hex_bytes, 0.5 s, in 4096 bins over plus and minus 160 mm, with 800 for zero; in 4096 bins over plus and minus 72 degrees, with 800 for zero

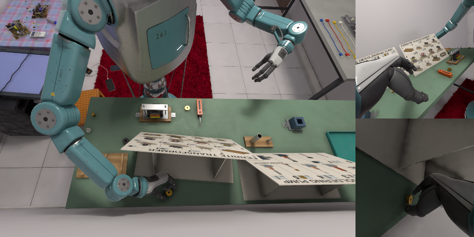R 6 739 25, 46 77 -45, 70 0 71, 23, tips 15 21 124, 15 73 125, 6 43 74. L 382 588 508, -54 83 -16, 27 34 90, 72, tips 15 -3 125, 23 -90 126, 6 -90 126. Base. Camera 1558, 5 90 42, 100 -6 0

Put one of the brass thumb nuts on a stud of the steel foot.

82180282B800800800D357FD8368008017BA7FD800800800800800800800800800401800800800800800800800800800800800800
